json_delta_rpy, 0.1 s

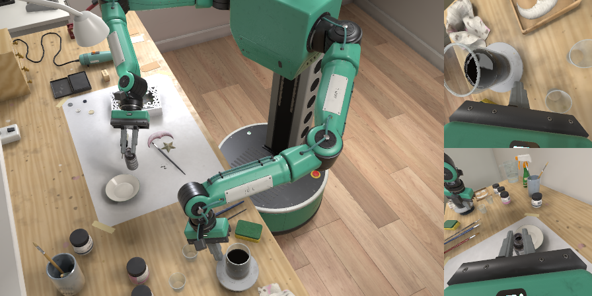R 728 -61 936, 67 57 -48, 65 -76 0, 19. L 771 346 844, -1 36 -93, 53 -78 -31, 0. Camera 1183 724 1915, -50 -44 -75, -67 75 0

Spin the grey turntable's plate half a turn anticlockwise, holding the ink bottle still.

{"right": {"position": {"x": 0.4, "y": 0.1, "z": 0.1}, "grip": 0.16}, "left": {"position": {"x": 0.2, "y": -1.7, "z": 5.5}}}
